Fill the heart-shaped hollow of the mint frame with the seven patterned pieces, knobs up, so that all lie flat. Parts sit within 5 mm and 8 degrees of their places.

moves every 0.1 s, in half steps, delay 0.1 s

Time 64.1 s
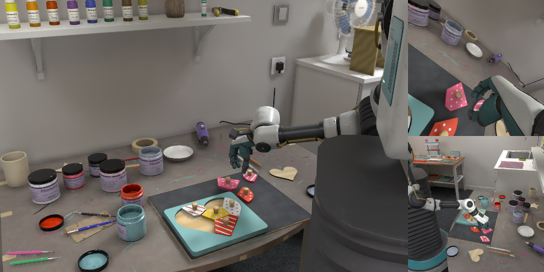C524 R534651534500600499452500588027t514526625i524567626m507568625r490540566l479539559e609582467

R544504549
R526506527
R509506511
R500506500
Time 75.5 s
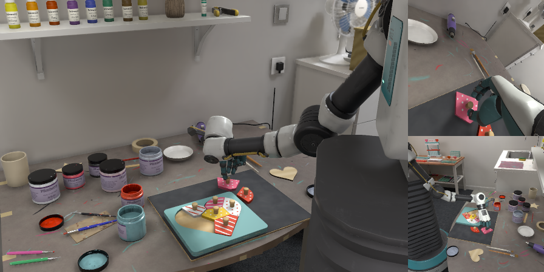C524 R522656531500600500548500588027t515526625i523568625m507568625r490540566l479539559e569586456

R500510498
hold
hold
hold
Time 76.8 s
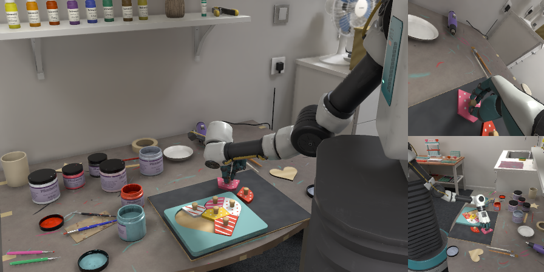C524 R522659531500600500548500588011t515533625i524560626m506559626r490540566l479539559e567586456

R500474498i499498499
R502456500r500500498
R502444500
R501446496500498500500
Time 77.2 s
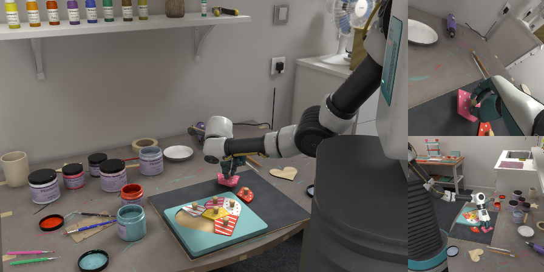C524 R522654531500600500548500588011t515534625i524561625m506560626r490541563l479539557e569586456

R497458490500490500500
R496474484500480500500
R493486479500470500500
R493492475500464500500
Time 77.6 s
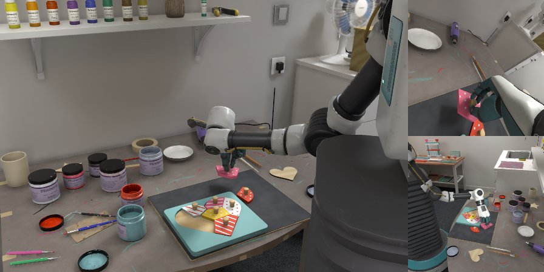C524 R521647529500600500539500592011t515534625i524561625m506560626r490540563l479539557e575588457

R490496471500460500500
R490496471500460500500
R492496471500460500500
R493496473500462500500
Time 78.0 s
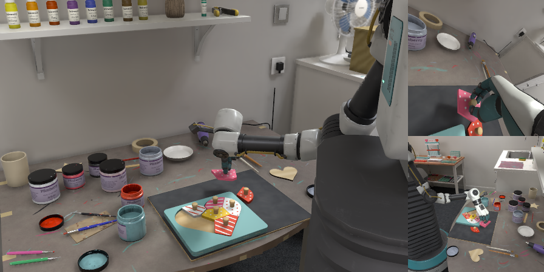C524 R519647523500600500512500599011t515534625i524561625m506560626r490540563l479539557e583591454

R491498473500460500500
R491496473500460502500
R491496473500460502500
R490496471500462500500
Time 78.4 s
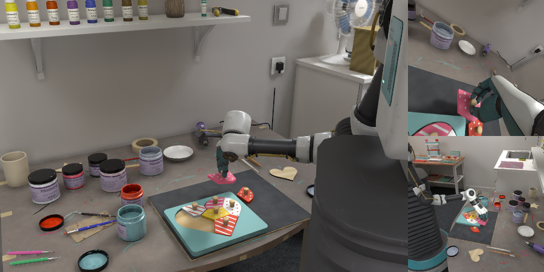C524 R517647518500600500484500599011t515534625i524561625m506560626r490540563l479539557e590592453

R490498471500460500500
R490498471500460500500
R491496473500462500500
R491496473500462500500
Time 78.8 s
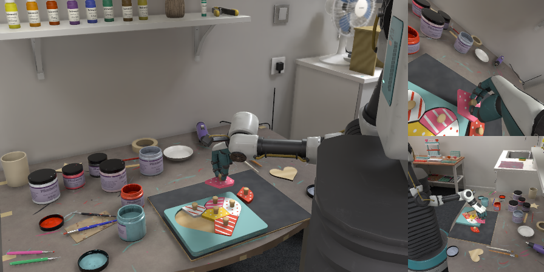C524 R515647513500600500457500590011t515534625i524561625m506560626r490540563l479539557e597592452

R490498471500460502500
R490496471500460502500
R493496473500460500500
R491496473500460500500
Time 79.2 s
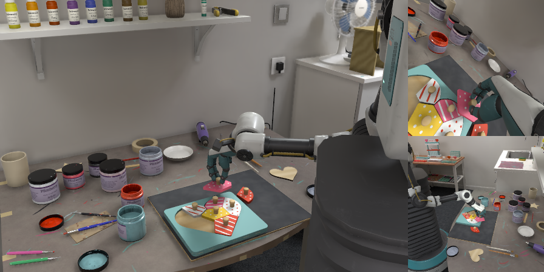C524 R513647507500600501433500575011t515534625i524561625m506560626r490540563l479539557e601592452

R491498473498462500500
R491496473500462500500
R491496473500460500500
R490496471500460500500
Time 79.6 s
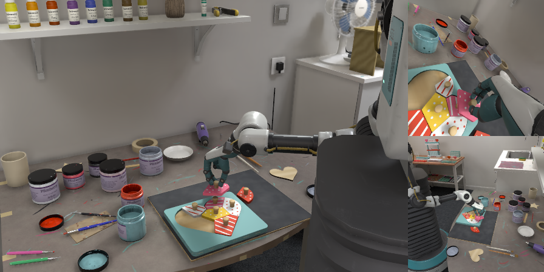C524 R512647502500600500415500553011t515534625i524561625m506560626r490540563l479539557e604591454

R490496471500460500500
R490498471500462500500
R491498473498462500500
R489496473498460500500
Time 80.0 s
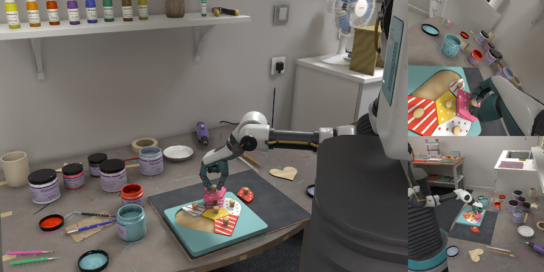C524 R509647496500600500404500527011t515534625i524561625m506560626r490540563l479539557e605590456

R489496473500460500500
R490496471500460500500
R491496473500460500500
R491496473500460500500
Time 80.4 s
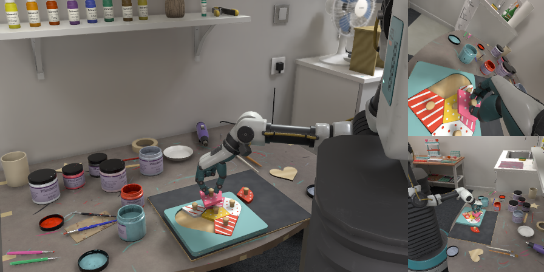C524 R507647490500600500400500499011t515534625i524561625m506560626r490540563l479539557e603589458

R491496473500462500500
R490498471500460500500
R491498473500460500500
R491498473500460500500
